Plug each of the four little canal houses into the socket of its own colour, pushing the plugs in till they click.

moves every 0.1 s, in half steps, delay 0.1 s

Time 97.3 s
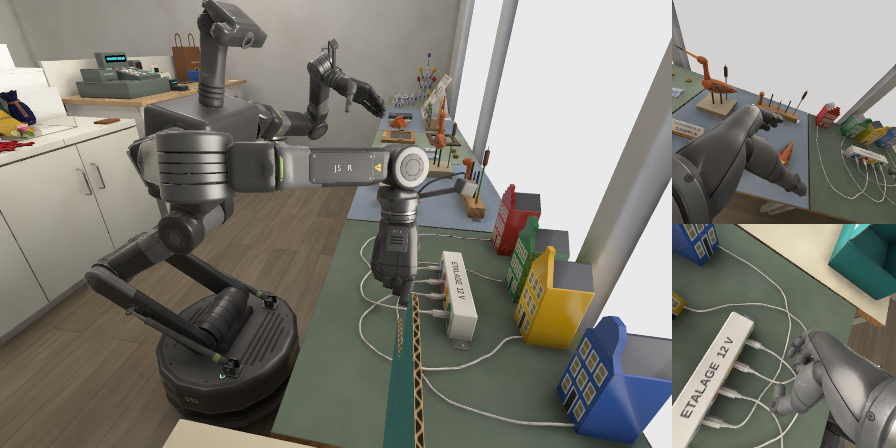C529 R532595373524591535475541412029t516516607i516578608m507544574r490540565l478540559e450534354 L524543511518559421404495474096t515512623i521394624m504394625r487393622l472396602e479572595

R432454556494504489500e460472486
R432456554496504491500e465476489
R442462545497504493500e473480493
R459472533499502496500
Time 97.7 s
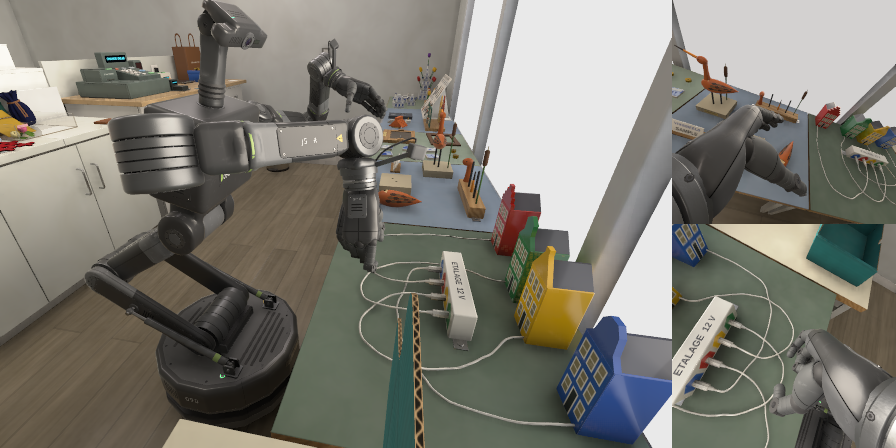C529 R518586384532590530475539411029t516516607i516578608m507544574r490540566l479539560e442530351 L524543511518559421404495474096t515512623i521394624m504394625r487393622l472396602e479572595

R478484518499502496500
hold
hold
R500498500
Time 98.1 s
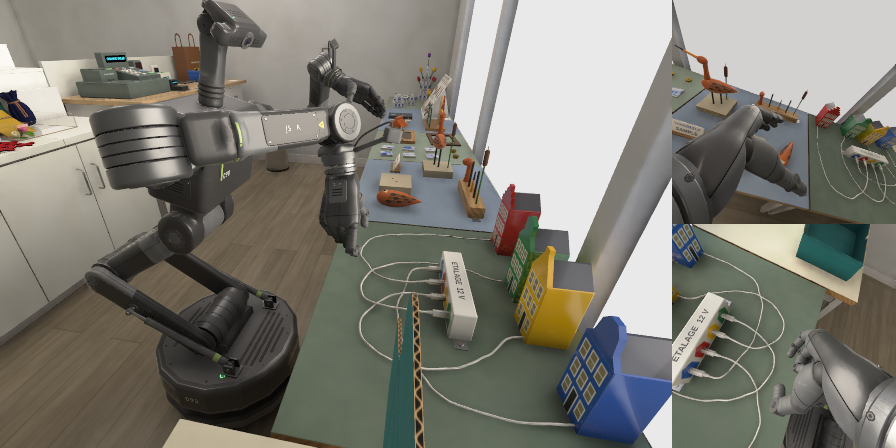C529 R515584387535589529475539411029t516516607i516578608m507544574r490540566l479539560e441529351 L525543511518559421404495474096t515512623i521394624m504394625r487393622l472396602e479572595

hold
hold
hold
hold
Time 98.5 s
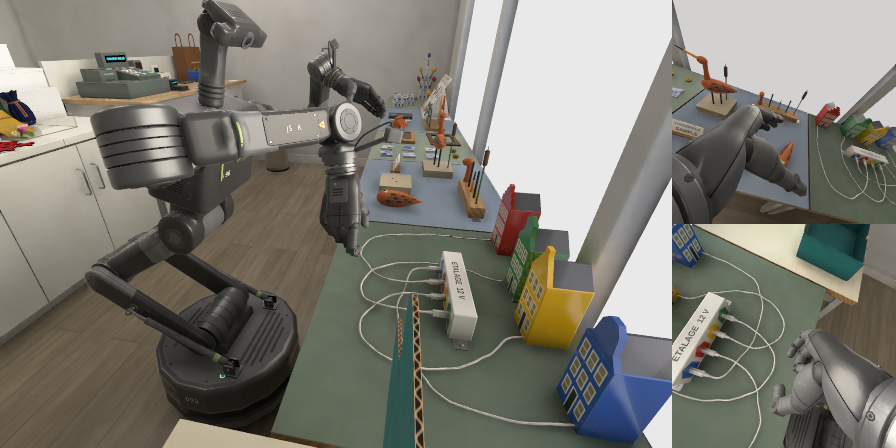C529 R515584387534589529475539411029t516516607i516578608m507544574r490540566l479539560e441529351 L525543511518559421404495474096t515512623i521394624m504394625r487393622l472396602e479572595

hold
hold
hold
hold
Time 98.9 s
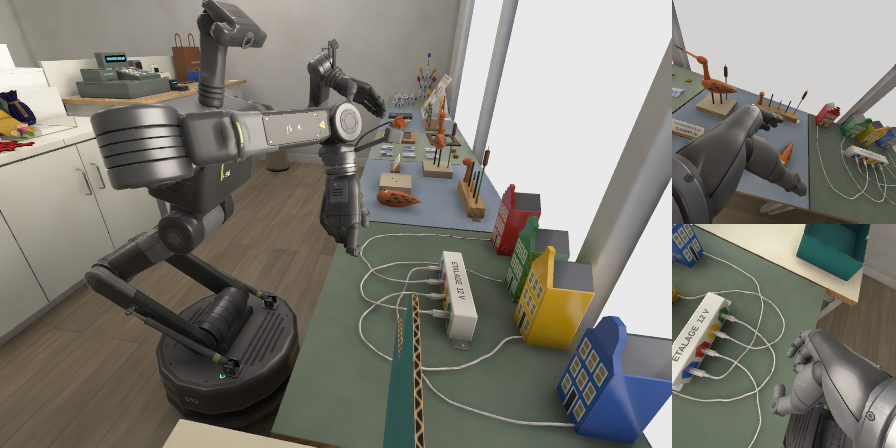C529 R515584387534589529475539411029t516516607i516578608m507544574r490540566l479539560e441529351 L525543511518559421404495474096t515512623i521394624m504394625r487393622l472396602e479572595

done
